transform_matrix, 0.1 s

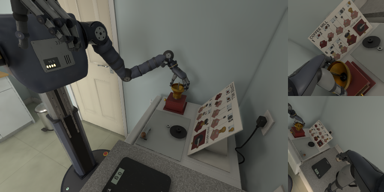R 372 -96 566, 0 0 -100, 82 57 0, 96, tips 15 -12 123, 21 106 124, 4 106 125, -13 107 122, -28 104 102. L 418 576 174, -1 2 -100, -100 -2 1, 94, tips 16 8 124, 21 -101 126, 4 -101 126, -12 -97 121, -28 -97 106. Base. Camera 714 -215 626, -50 67 -54, 80 60 0
right matrix: -0.571 0.821 0.002 0.372 0.821 0.571 -0.001 -0.096 -0.001 0.001 -1.000 0.566; gripper: 0.096; thumb: 0.015 -0.012 0.123; index: 0.021 0.106 0.124; middle: 0.004 0.106 0.125; ring: -0.013 0.107 0.122; little: -0.028 0.104 0.102
left matrix: 0.020 -1.000 -0.008 0.418 -1.000 -0.020 0.022 0.576 -0.022 0.008 -1.000 0.174; gripper: 0.094; thumb: 0.016 0.008 0.124; index: 0.021 -0.101 0.126; middle: 0.004 -0.101 0.126; ring: -0.012 -0.097 0.121; little: -0.028 -0.097 0.106
base: 0.000 0.000 0.000

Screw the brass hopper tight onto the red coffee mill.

right matrix: -0.571 0.821 0.001 0.372 0.821 0.571 -0.001 -0.095 -0.002 0.000 -1.000 0.566
left matrix: 0.033 -0.999 -0.008 0.418 -0.999 -0.033 0.022 0.578 -0.022 0.008 -1.000 0.172; gripper: 0.081; thumb: 0.015 0.006 0.125; index: 0.021 -0.100 0.126
